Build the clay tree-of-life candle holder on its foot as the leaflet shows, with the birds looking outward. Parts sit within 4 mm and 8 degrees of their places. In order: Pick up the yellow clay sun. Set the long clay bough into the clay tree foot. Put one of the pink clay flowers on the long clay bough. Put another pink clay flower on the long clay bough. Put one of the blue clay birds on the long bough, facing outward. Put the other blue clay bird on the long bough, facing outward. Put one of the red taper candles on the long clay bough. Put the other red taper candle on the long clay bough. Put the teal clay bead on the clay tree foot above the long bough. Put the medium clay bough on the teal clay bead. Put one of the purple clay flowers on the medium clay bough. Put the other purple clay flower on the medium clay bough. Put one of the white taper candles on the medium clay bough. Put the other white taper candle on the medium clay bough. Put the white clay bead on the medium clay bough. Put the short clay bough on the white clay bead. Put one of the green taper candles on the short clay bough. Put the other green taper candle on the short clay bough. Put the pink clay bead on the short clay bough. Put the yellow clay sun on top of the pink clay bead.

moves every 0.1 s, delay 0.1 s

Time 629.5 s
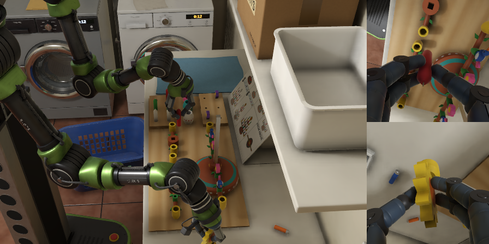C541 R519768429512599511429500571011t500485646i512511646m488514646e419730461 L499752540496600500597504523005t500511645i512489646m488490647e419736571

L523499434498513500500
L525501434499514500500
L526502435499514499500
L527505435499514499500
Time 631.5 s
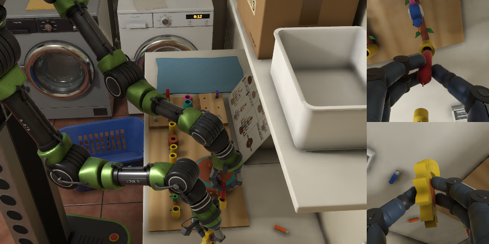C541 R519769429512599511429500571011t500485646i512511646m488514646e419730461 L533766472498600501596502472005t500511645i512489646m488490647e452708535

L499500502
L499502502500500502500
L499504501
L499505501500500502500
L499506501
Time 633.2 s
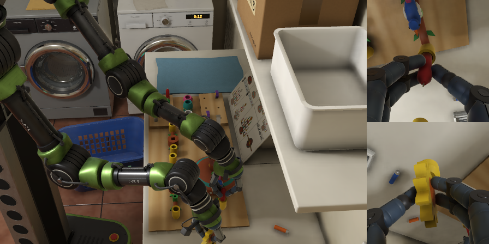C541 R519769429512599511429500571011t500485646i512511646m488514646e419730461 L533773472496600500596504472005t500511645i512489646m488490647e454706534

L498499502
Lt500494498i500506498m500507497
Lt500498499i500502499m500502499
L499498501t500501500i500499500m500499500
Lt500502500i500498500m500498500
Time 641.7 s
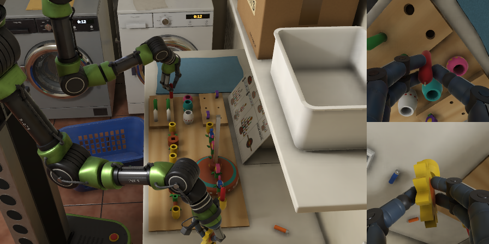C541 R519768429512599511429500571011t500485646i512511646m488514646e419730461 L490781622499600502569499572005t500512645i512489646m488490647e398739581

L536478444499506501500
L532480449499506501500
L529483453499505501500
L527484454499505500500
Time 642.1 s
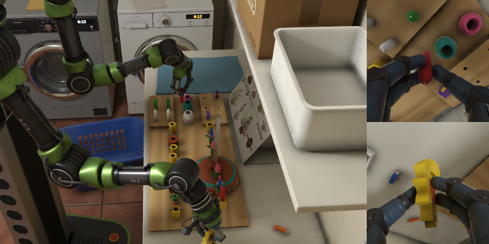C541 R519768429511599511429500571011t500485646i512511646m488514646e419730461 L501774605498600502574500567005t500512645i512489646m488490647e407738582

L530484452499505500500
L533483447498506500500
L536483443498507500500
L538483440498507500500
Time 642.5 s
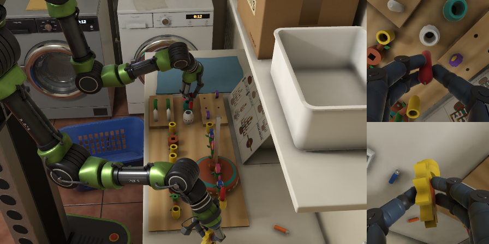C541 R519768429512599511429500571011t500485646i512511646m488514646e419730461 L512769589497600502578501563005t500512645i512489646m488490647e418737580

L536485442498507499500
L532488448498506499500
L524494460498505499500
L516500474
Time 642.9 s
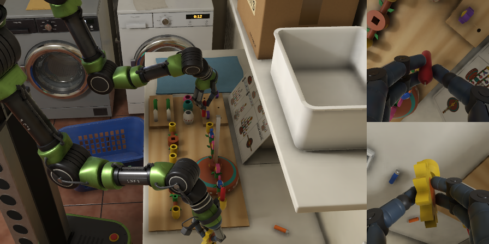C541 R519769429511599511429500571011t500485646i512511646m488514646e419730461 L523765571498600500582502557005t500512645i512489646m488490647e429734576

L508503486
hold
hold
hold
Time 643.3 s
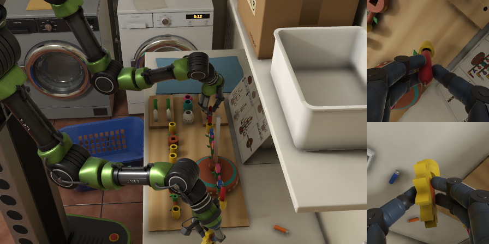C541 R519768429512599511429500571011t500485646i512511646m488514646e419730461 L527766566498600500583502555005t500512645i512489646m488490647e431733575

L499500500
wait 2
L498502501
L498504501501500499500
L498506501
L498506500
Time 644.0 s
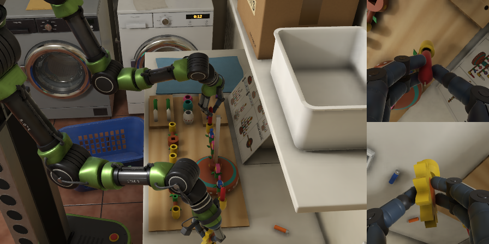C541 R519768429512599511429500571011t500485646i512511646m488514646e419730461 L527767566498600500583501555005t500512645i512489646m488490647e431733575

L499506500
L499506500
L499507500
L499507500
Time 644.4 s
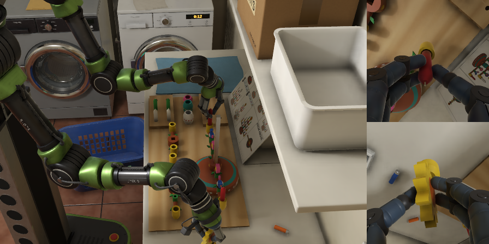C541 R519768429512599511429500571011t500485646i512511646m488514646e419730461 L527769566499600500583501555005t500512645i512489646m488490647e430734575

L499507500
L500507500
L500507500
L500507500
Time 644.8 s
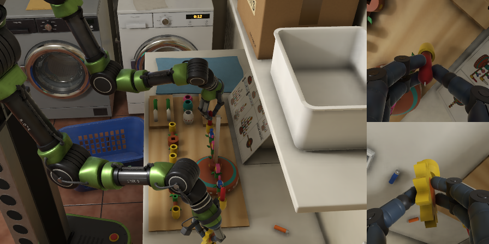C541 R519768429512599511429500571011t500485646i512511646m488514646e419730461 L527772565499600500583501555005t500512645i512489646m488490647e430734575

hold
hold
hold
hold
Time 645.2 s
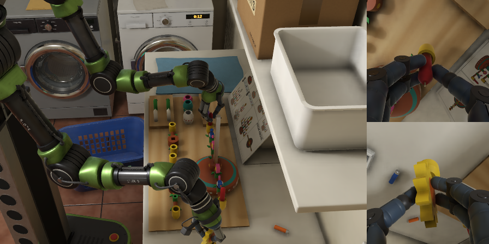C541 R519768429512599511429500571011t500485646i512511646m488514646e419730461 L527773565499600500583501555005t500512645i512489646m488490647e430734575

Lt500494498i500505498m500506498
Lt500498499i500502499m500502499
Lt500501500i500499500m500499500
Lt500502500i500498500m500498500
Lt500503500i500497500m500497500
Lt500504500i500496500m500496500
Lt500512500i500487500m500486500
L499497501t500519500i500480500m500480500
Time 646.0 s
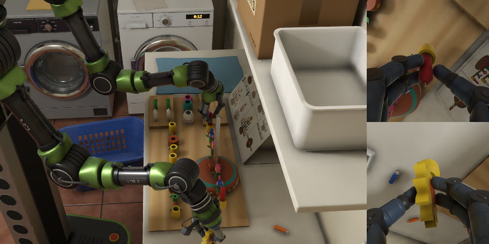C541 R519768429512599511429500571011t500485646i512511646m488514646e419730461 L527773565499600500583501555014t500516645i512485647m488485647e430734575

L499491501t500525500i500475500m500475500
L499484501
L499480501
L498479502
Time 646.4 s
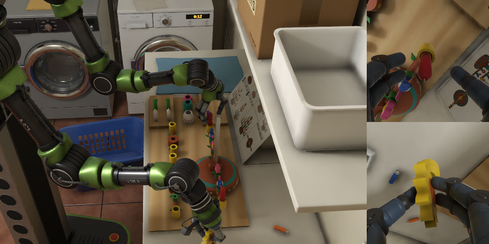C541 R519768429512599511429500571011t500485646i512511646m488514646e419730461 L527770565499600500583501555063t500541645i512461647m488461647e430734575

L495485509499499498500
Rt500522489i500487495 L490494518497497497500
L483505533494494495500
L477513545492492493500
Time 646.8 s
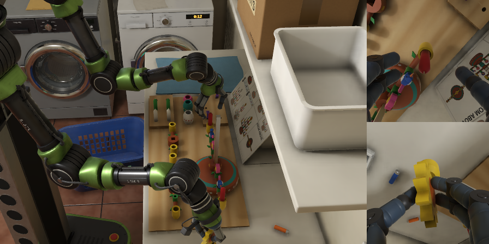C541 R519769429511599511429500571011t500485645i512512647m488514646e419730461 L525766569501600499582500557067t500543645i512458647m488459647e427735577

L473519554491491491500
L470523558490491490500
Ri500485494 L469525559490490490500
L469526560490490490500
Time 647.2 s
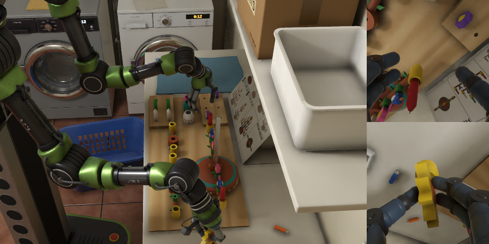C541 R519768429512599511429500571011t500486645i512512647m488515646e419730461 L518773585511599489577499564067t500543645i512458647m488459647e412738582

L470527559491490491500
L470527559491491491500
L471527557492491492500
L472526554492491492500
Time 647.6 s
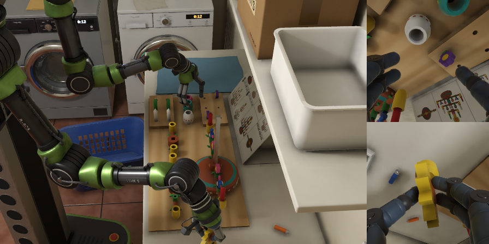C541 R519768429512599511429500571011t500486645i512512647m488515646e419730461 L509781604522595479569499572067t500543645i512458647m488459647e400739581

L477522545494493493500
L482517534496495495500
L489510521498497497500
Rt500520491i500485493
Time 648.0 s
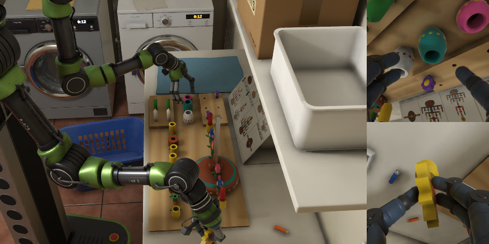C541 R519768429512599511429500571011t500486645i512512647m488515646e419730461 L502788618530592475564500577067t500543645i512458647m488459647e396739580

hold
hold
hold
L502508497t500495500i500505500m500505500
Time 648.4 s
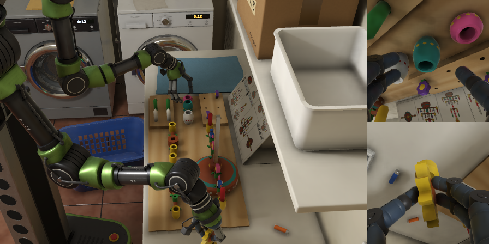C541 R519768429512599511429500571011t500486645i512512647m488515646e419730461 L501789620531591475563500578067t500543645i512458647m488459647e396739579

L505517494
L507525492t500495500i500505500m500505500
L508526492t500499500i500501500m500501500
L507522494t500496500i500503500m500503500
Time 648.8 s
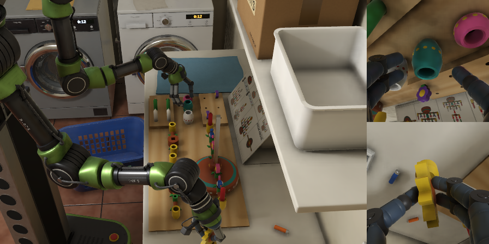C541 R519768429512599511429500571011t500486645i512512647m488515646e419730461 L503796617531592475563500578058t500538645i512463647m488463647e397739580

L505515496t500497500i500503500
L502508498t500497500
hold
hold
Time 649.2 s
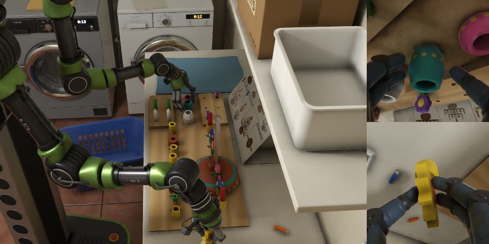C541 R519768429512599511429500571011t500486645i512512647m488515646e419730461 L505800616531592475563500578053t500535645i512465647m488465647e398739581

hold
Lt500496500i500504500m500505500
Lt500495500i500505500m500506500
Lt500495500i500505500
Lt500495500i500505500m500506500
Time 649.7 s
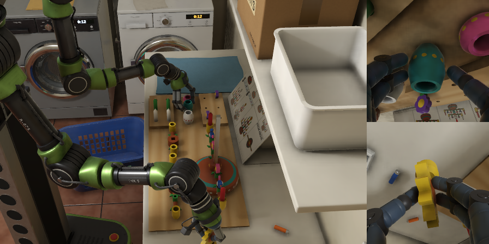C541 R519768429511599511429500571011t500486645i512512647m488515646e419730461 L505800616531592475563500578044t500531645i512469647m488470647e398739581

Lt500495500i500505500m500506500
Lt500495500i500505500m500506500
Lt500499500i500501500m500502500
Lt500494498i500505498m500506498
Lt500488496i500509497m500510496
Lt500483494i500513496m500513495
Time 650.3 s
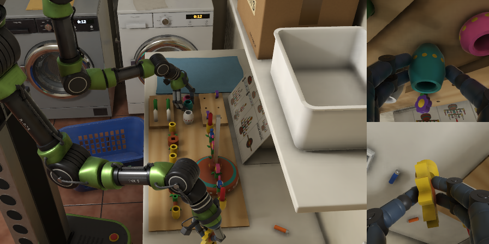C541 R519768429512599511429500571011t500486645i512512647m488515646e419730461 L505800616531592475563500578036t500528645i512473647m488474647e398739581

L499498500t500484495i500512497m500513496
Ri500484493m500480491 L499491500i500513497
L500482499500501500500
L501469494500504500500
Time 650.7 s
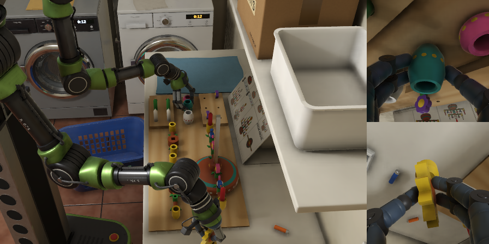C541 R519768429512599511429500571011t500485645i512512647m488515646e419730461 L505799616531592475563500578035t500526645i512474646m488475646e398739580

L502459488500507500500
L505453477499509500500
L507451468499511500500
L510452459499512500500
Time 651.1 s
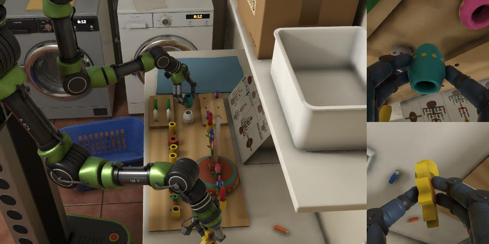C541 R519768429512599511429500571011t500485645i512512647m488515646e419730461 L506786612529592473568500573035t500526645i512474646m488475646e398739581

L511453452499513500500
L512455448499514500500
L512455447499514500500
L513455447499513500500
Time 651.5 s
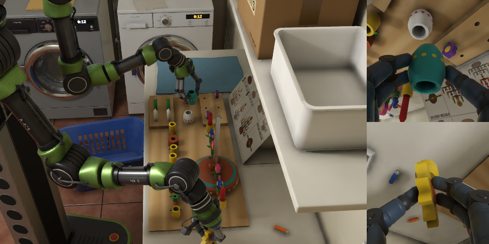C541 R519768429511599511429500571011t500485645i512512647m488515646e419730461 L510772597525592468578500562035t500526645i512474646m488475646e401739582

L513455447499513500500
Rt500519492 L513455447499513500500
L513454448499513500500
L513454448499513500500
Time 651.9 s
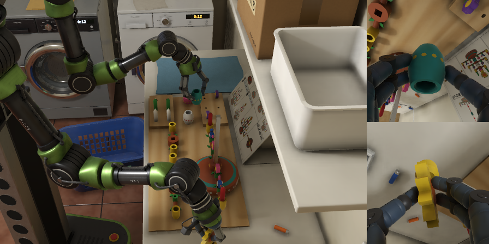C541 R519768429511599511429500571011t500485645i512512647m488515646e419730461 L514758579520591465586501551035t500526645i512474646m488475646e409738582

L513454448499513499500
L513454447500514499500
L513455447500514500500
L513456446500513500500
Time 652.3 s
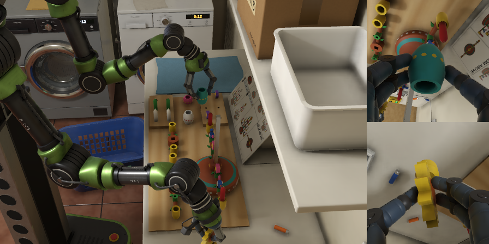C541 R519768429511599511429500571011t500485645i512512647m488515646e419730461 L519743563515591462593500537035t500526645i512474646m488475646e421736580

L514458445499513500500
L514460444499513500500
L514463443499513500500
L514466442500512500500
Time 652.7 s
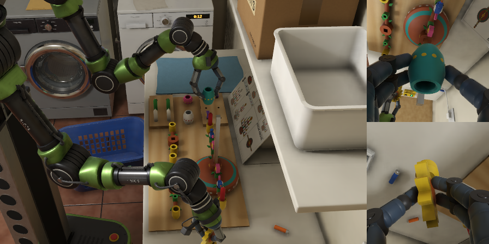C541 R519768429511599511429500571011t500485645i512512647m488515646e419730461 L523730545509591460597500523035t500526645i512474646m488475646e436732574

L513470441500512500500
L511476446500511500500
L509484455500509499500
L506493469500506499500
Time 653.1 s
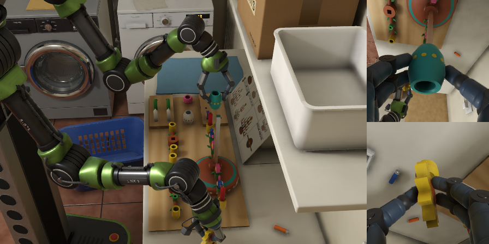C541 R519769429511599511429500571011t500485645i512512647m488515646e419730461 L528721526504592460599501511035t500526645i512474646m488475646e446725566

L503500482
hold
L500501498499501500500
L499500500
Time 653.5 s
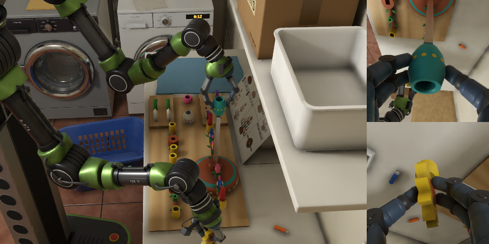C541 R519768429512599511429500571011t500485645i512512647m488515646e419730461 L529721520503592460600500507035t500526645i512474646m488475646e447724564

hold
hold
hold
L499501501
L499502501501500500500
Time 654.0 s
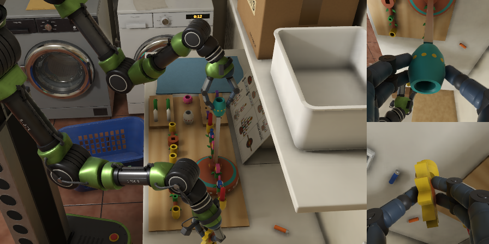C541 R519769429512599511429500571011t500485645i512512647m488515646e419730461 L529721520502591459600500506035t500526645i512474646m488475646e447724564

L498504502502500500500
L498504501
L498505501
L499505501
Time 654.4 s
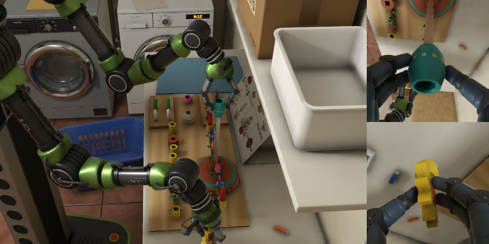C541 R519768429512599511429500571011t500485645i512512647m488515646e419730461 L529723520502592461600500506035t500526645i512474646m488475646e446725564

L499505501
L499505501
L498505501
L498505501
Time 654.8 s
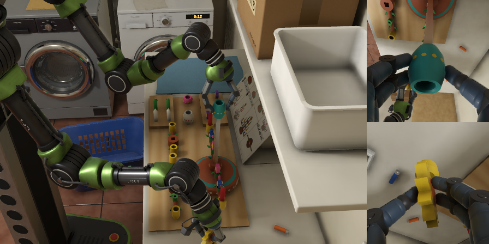C541 R519768429512599511429500571011t500485645i512512647m488515646e419730461 L529725520502592461600500506035t500526645i512474646m488475646e446725565

L498505501
L499505501
hold
hold
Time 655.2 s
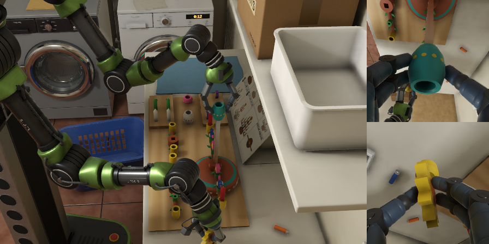C541 R519768429512599511429500571011t500485645i512512647m488515646e419730461 L529727520502592461600500506035t500526645i512474646m488475646e445726565

hold
hold
L498507501
L498516501
L498532501
